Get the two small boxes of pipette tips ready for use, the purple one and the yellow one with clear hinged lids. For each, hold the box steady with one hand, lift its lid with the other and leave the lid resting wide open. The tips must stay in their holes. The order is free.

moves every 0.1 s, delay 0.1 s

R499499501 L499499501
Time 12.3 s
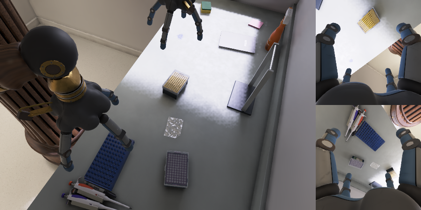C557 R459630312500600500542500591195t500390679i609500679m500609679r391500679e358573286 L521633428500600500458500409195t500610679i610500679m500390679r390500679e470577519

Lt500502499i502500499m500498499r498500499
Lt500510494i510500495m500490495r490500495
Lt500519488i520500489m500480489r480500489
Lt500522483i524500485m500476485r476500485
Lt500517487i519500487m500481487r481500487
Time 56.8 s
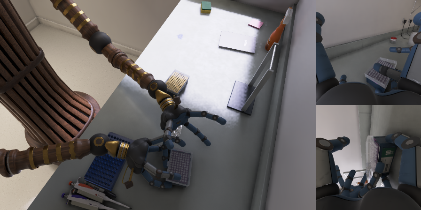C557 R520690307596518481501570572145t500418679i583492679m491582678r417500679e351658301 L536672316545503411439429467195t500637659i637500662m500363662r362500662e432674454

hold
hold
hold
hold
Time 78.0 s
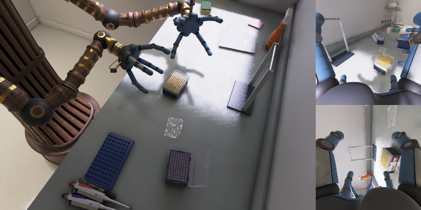C557 R502670406585519450524570568181t500398680i600500681m500599681r401500681e390667348 L548661443512502401430429490195t500637659i637500662m500363662r362500662e436679510

R515514530500502500500
R515514520
R514513511500500500500
R512510503
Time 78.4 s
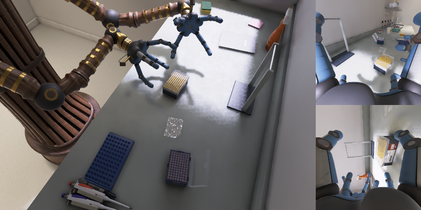C557 R509676418583519447526570566186t500397679i603500679m500603679r398500679e397665365 L548661443513502401430429490195t500637659i637500662m500363662r362500662e436679510

R509507499r499500500
R504503498
hold
hold
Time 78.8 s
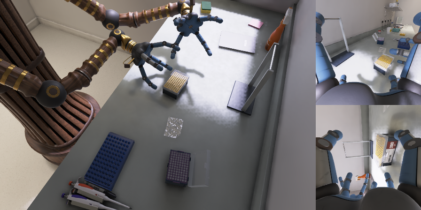C557 R513680418583519447526570566187t500396679i604500679m500603679r396500679e398665368 L548661443512502401430429490195t500637659i637500662m500363662r362500662e436679510

hold
hold
R498499498 L499498498
hold
hold
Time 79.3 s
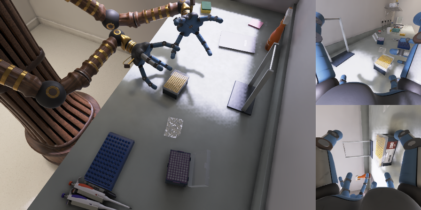C557 R513680418583519447526570567187t500396679i604500679m500603679r396500679e398665367 L549661443512502401430429490195t500637659i637500662m500363662r362500662e437679510

L498499499
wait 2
R503500496 L497498498
R507502493501499499500 L496498497499500500500
R511503491 L496499496
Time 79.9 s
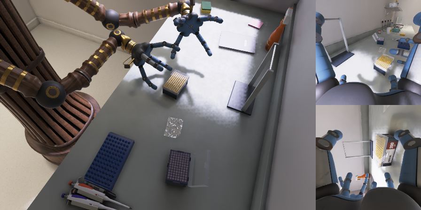C557 R514680418583519447526570567187t500396679i604500679m500603679r396500679e398665367 L548661442512502401430429490195t500637659i637500662m500363662r362500662e436679510

R513503491 L496499495
R513502491 L496499494
R511502491t500502500i498500500m500498500r502500500e505493500 L496499493
R508501493t500504501i495500501m500494501r506500501 L495499492
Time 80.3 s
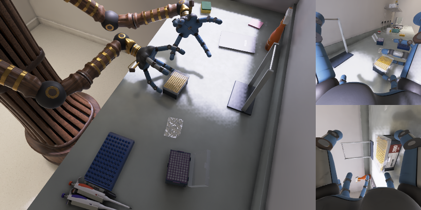C557 R520682414583519448526569567187t500396679i604500679m500603679r396500679e399664367 L547661440512501401430429490195t500637659i637500662m500363662r362500662e435680509

R506500495t500503500i498500500m500497500r503500500 L494500491
R503499497t500503501i495500501m500495501r505500501 L494501490
R501499498t500509502i485500503m500486503r515500503 L495500490
R499500499t500502500i497500500m500499500r502500500 L495501490
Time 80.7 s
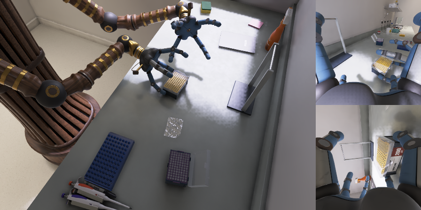C557 R523683412583519448526569567179t500400679i600500679m500599679r401500679e400662366 L545662436512501401430429490195t500637659i637500662m500363662r362500662e434681507

R498501499t500504501i493500501m500492501r508500501 L495502490
R498501500t500511501i481501501m501479501r518500501 L495502490
R499501500t500515502i475501502m501474502r524500502 L495502490
R499502500t500518501i468503501m502468500r528500500 L495503491
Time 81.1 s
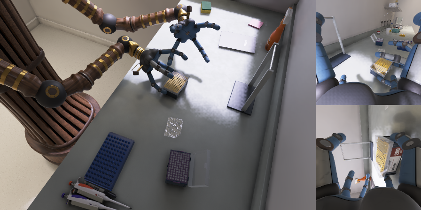C557 R523684411583519448526569567163t500408681i592497680m498591680r414500681e400662366 L544663432512501401430429490195t500637659i637500662m500363662r362500662e432683506

R498502499t500507501i479506502m505479501r511500500 L495503491
R498502500t500486497i507508498m508509498r478500497 L496503491
R498502500t500489497i507511497m512509497r476500497 L496503491
R498502500t500493497i507511496m511509497r481500497 L496504492
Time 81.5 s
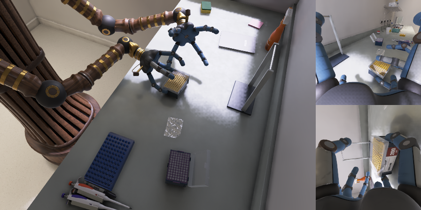C557 R523685411584519448526569567146t500418682i585492681m491584681r430500682e399663367 L543665428513501401430429490195t500637659i637500662m500363662r362500662e431684504

R498504500t500502499i500508498m508502498r495500499 L496505492
R498504500i498507499m508499499 L496505492
R498503500t500503500i498504500m504498500r502500500 L497505492
R497504500t500506500i492502502m502492502r504500500 L497505493
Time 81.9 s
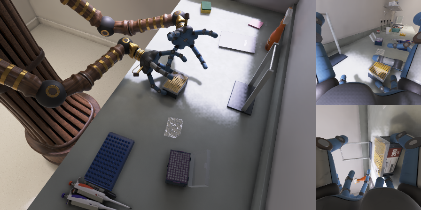C557 R523686411584518448526569567160t500413679i592498677m499593677r412500679e399663367 L541667425512501401430429491195t500637659i637500662m500363662r362500662e430685503

R497504500t500512500i484502502m502484502r513500500 L497505494
R498503499t500519499i471503501m502471501r525500499 L497504494
R498502499t500526497i457504497m504457497r538500496 L497504494
R498501499t500520498i459506497m506459498 L497504495
